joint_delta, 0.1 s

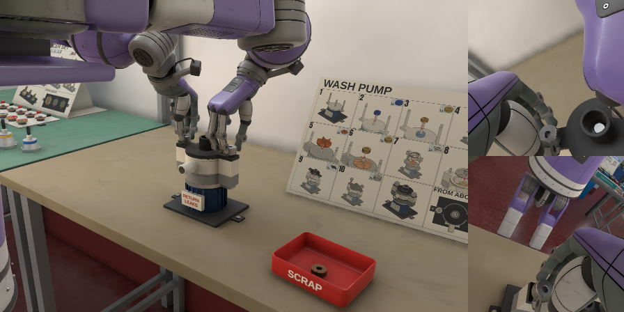R joints 97 11 -102 48 125 -100 -127, 470 -62 158, 0 0 -100, -96 28 0, 18, tips 15 30 124, 23 63 125, 7 64 125, -10 43 56. L joints 90 30 -93 111 41 -93 102, 470 63 158, 0 0 -100, -94 -34 1, 18, tips 15 -29 124, 25 -60 126, 6 -63 125, -10 -43 56. Torso joints 521. Base. Camera -167 -525 416, 77 55 -33, 59 -81 3

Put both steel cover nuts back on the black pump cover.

R499508504509503511520485t500513496i499493498m500493497r500500500 L501508498506497516482485t503486496i498509497m501503499r500500500
